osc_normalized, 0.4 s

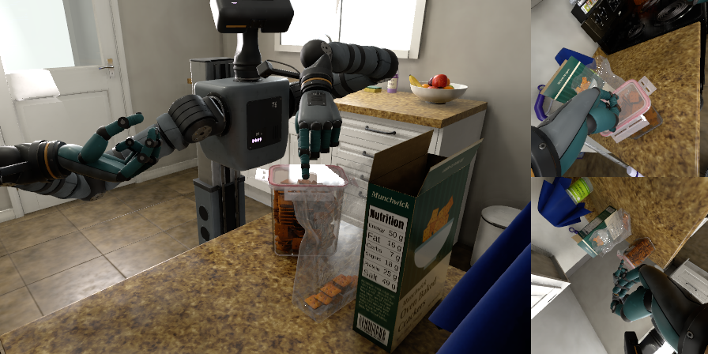R 261 -403 247, 35 66 66, 51 45 -73, 15, tips 15 32 124, 23 62 125, 6 62 125, -10 40 66, -22 39 59. L 375 -143 151, 5 -5 -100, -68 73 -7, 0, tips 26 -81 92, 21 -108 123, 5 -34 96, -10 -38 59, -21 -38 55. Camera 796 -656 391, -67 64 -37, 69 72 0

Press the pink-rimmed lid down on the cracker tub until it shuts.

[0.007, -0.005, -0.003, 0.000, 0.000, 0.000, 0.68, 0.000, 0.000, 0.000, 0.000, 0.000, 0.000, 0.000, 0.000, 0.000, 0.000, 0.000, 0.000, 0.000, 0.000, 0.000, 0.016, -0.014, 0.131, 0.000, 0.000, 0.000, 1.00, 0.000, 0.000, 0.000, 0.000, 0.000, 0.000, -0.003, 0.020, -0.054, 0.000, 0.000, 0.000, 0.000, 0.000, 0.000]
